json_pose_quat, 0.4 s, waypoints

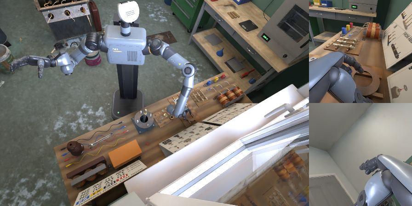R 453 -461 629, 98 -8 17, -15 -89 43, 96, tips 17 -13 122, 29 106 123, 6 107 125, -18 107 121. L 439 542 59, 38 53 -76, 82 -57 1, 41, tips 17 -6 124, 27 -84 125, 6 -44 75, -13 -40 67. Base. Camera 987 66 1344, -46 13 -88, 4 99 12
{"right": {"position": [0.453, -0.461, 0.629], "rotation": [0.203, 0.632, 0.119, 0.738], "gripper": 0.096, "thumb": [0.017, -0.013, 0.122], "index": [0.029, 0.106, 0.123], "middle": [0.006, 0.107, 0.125], "ring": [-0.018, 0.107, 0.121]}, "left": {"position": [0.439, 0.542, 0.059], "rotation": [0.156, -0.830, -0.435, -0.311], "gripper": 0.041, "thumb": [0.017, -0.006, 0.124], "index": [0.027, -0.084, 0.125], "middle": [0.006, -0.044, 0.075], "ring": [-0.013, -0.040, 0.067]}, "base": [0.000, 0.000, 0.000]}

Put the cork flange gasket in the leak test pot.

{"left": {"gripper": 0.021, "thumb": [0.017, -0.021, 0.124], "index": [0.026, -0.073, 0.125], "middle": [0.006, -0.044, 0.074], "ring": [-0.013, -0.040, 0.066]}}
